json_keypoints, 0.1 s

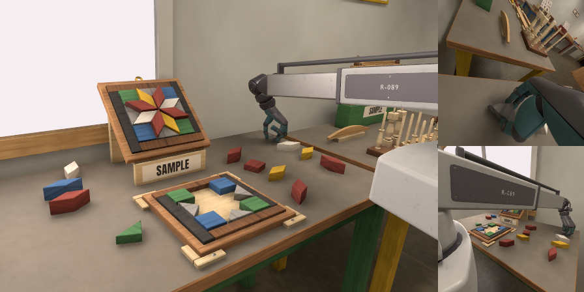R 810 -27 861, 8 15 -99, -43 -89 -17, 27, tips 15 24 121, 24 67 123, 6 65 122, -8 30 73, -16 31 63. Base. Camera -277 717 1281, 85 -39 -34, -40 -91 5
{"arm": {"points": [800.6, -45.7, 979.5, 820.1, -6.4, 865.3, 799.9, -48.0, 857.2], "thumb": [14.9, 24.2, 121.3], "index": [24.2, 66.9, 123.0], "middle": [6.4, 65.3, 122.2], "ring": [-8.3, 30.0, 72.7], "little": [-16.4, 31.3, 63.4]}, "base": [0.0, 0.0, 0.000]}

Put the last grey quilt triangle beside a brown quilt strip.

{"arm": {"points": [800.5, -45.3, 979.9, 816.7, -12.8, 864.4, 803.1, -40.9, 859.0], "thumb": [16.8, 38.2, 117.7], "index": [22.5, 57.3, 121.0], "middle": [6.4, 58.9, 120.2], "ring": [-8.3, 29.0, 68.7], "little": [-16.0, 30.2, 59.5]}, "base": [0.0, -0.1, 0.000]}
